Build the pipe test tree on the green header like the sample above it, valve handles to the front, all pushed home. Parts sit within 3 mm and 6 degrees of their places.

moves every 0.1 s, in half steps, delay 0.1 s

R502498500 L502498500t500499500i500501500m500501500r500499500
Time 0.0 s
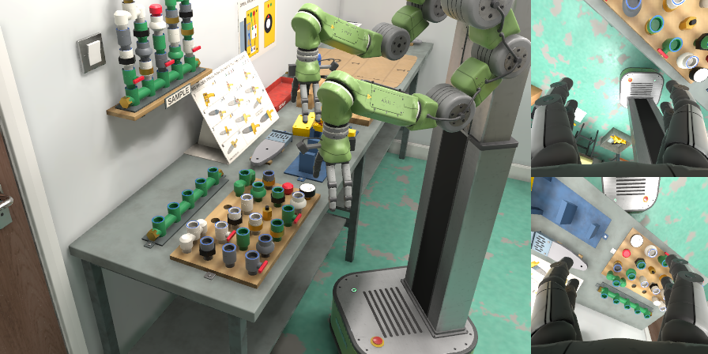C532 R531657601500600500517500402126t518426647i518574647m482574647r482426647e595618637 L542673518500600500483500598126t518574647i518426647m482426647r482574647e613630541

R498496502500498502500 L498498500500508500500t500494500i500506500m500506500r500494500
R494492504500496504500 L494498500500518500500t500488500i500512500m500512500r500488500
R490488503502494506500 L490498499500530500500t500489500i500512500m500512500r500488500
R486486503501494508500e494508496 L486496499500536500500t500491500i500511500m500511500r500489500e492500497
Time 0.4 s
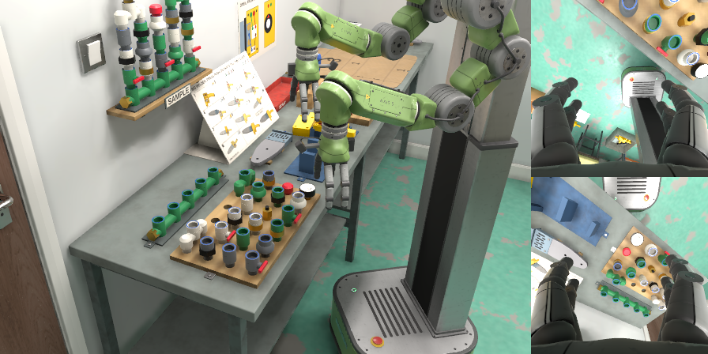C532 R530656602498600500520501402126t518426647i518574647m482574647r482426647e595618636 L541673517500600500494500600110t518563647i518437647m482437647r482563647e612630540

R486486501501494508500 L484498499500540500500t500494500i500511500m500511500r500489500
R488484501501494508500 L484498499500540500500t500495500i500511500m500511500r500489500
R488484501501494508500 L484496499500540500500t500495500i500511500m500511500r500489500
R488486503501494508500 L484496499500540502500t500493500i500511500m500511500r500489500
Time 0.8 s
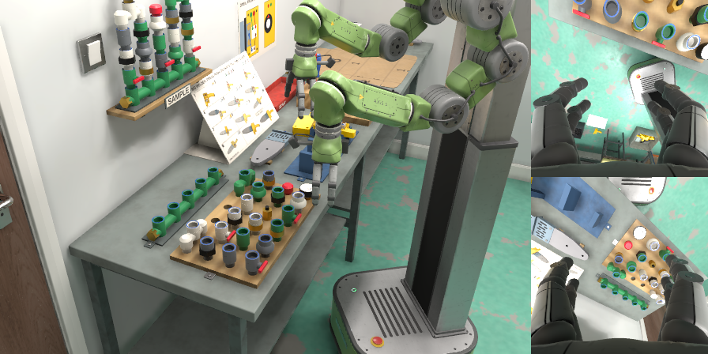C532 R526653602492600501524503403126t518426647i518574647m482574647r482426647e594619636 L537673517501600500523500597090t518556647i518450647m482450647r482550647e608630539

R488486503501494508500 L484496499500540502500t500492500i500511500m500511500r500489500
R488484501501494508500 L484496499500540500500t500491500i500512500m500512500r500488500
R488484501499494508500 L484496499500540500500t500491500i500512500m500512500r500488500
R488486501499494508500 L484498499500540500500t500491500i500512500m500512500r500488500
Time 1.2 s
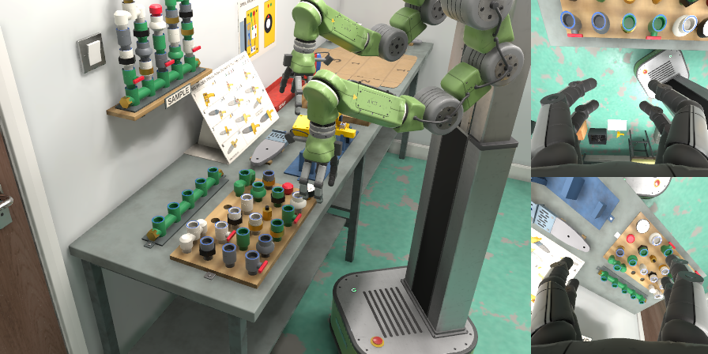C532 R523650602486599501528505404126t518426647i518574647m482574647r482426647e593619635 L533672517500600500550500587066t518545647i518463647m482463647r482537647e604630538

R488486501502494506500 L486498499500540500500t500492500i500512500m500512500r500488500
R488484501502494506500 L486496501500542500500t500490500i500506500m500506500r500494500
R488484501501494508500 L490496501500542502500t500488500i500506500m500506500r500494500
R488484501501494508500 L496496504500540502500t500488500e496498500
